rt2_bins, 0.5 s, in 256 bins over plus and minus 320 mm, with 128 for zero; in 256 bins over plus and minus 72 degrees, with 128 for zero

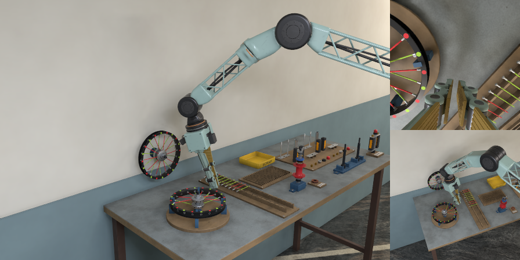R 914 -166 78, -28 0 -96, -22 -97 6, 10. Base. Camera 802 1320 733, 12 -95 -28, -99 -12 0

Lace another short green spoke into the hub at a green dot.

0 108 126 123 134 143 209 241 128 128 128
